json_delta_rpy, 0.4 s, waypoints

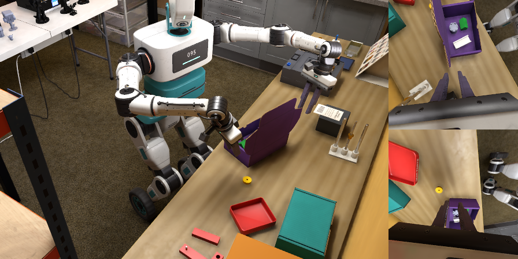R 555 -164 138, 1 40 -92, -98 17 6, 30. L 601 216 161, -5 -21 -98, -99 10 3, 30. Base. Camera 1157 -957 1064, -54 53 -65, 68 73 2

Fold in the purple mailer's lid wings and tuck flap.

{"right": {"position": {"x": 17.7, "y": 4.3, "z": 0.0}, "rotation": {"roll": 1.3, "pitch": -2.1, "yaw": 5.0}}, "left": {"position": {"x": 6.0, "y": -3.0, "z": -0.1}, "rotation": {"roll": 0.3, "pitch": 0.3, "yaw": 1.1}}}
